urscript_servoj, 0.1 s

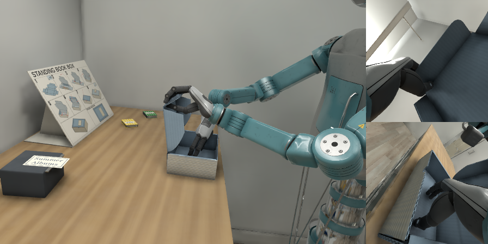R joints 52 19 -59 74 55 -51 -33, 556 -51 17, 23 -7 -97, 34 94 1, 74, tips 14 4 124, 21 95 125, 4 91 125. L joints 48 16 -61 80 -70 -45 95, 667 57 220, 95 -2 -33, -31 21 -93, 0, tips 18 -43 121, 20 -58 124, 4 -57 123. Torso joints 365. Base. Camera 601 870 439, 2 -95 -32, -100 -5 8
servoj([0.9081, 0.3372, -1.0320, 1.3000, 0.9650, -0.8939, -0.5795]) # right
rq_move(59) # right
set_thumb([0.014, 0.004, 0.124]) # right
set_index([0.021, 0.095, 0.125]) # right
set_middle([0.004, 0.091, 0.125]) # right
servoj([0.8314, 0.2872, -1.0721, 1.3897, -1.2189, -0.7817, 1.6649]) # left
rq_move(255) # left
set_thumb([0.018, -0.043, 0.121]) # left
set_index([0.020, -0.058, 0.124]) # left
set_middle([0.004, -0.057, 0.123]) # left
set_torso([0.365])
set_base([0.000, 0.000, 0.0000])

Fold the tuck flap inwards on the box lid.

servoj([0.8992, 0.3331, -1.0354, 1.2743, 0.9778, -0.8805, -0.6039]) # right
rq_move(61) # right
set_thumb([0.016, 0.003, 0.124]) # right
set_index([0.023, 0.091, 0.126]) # right
set_middle([0.004, 0.090, 0.125]) # right
servoj([0.8754, 0.2159, -1.1568, 1.1128, -1.5927, -0.8981, 2.0610]) # left
rq_move(243) # left
set_thumb([0.015, -0.038, 0.123]) # left
set_index([0.021, -0.059, 0.124]) # left
set_middle([0.004, -0.060, 0.124]) # left
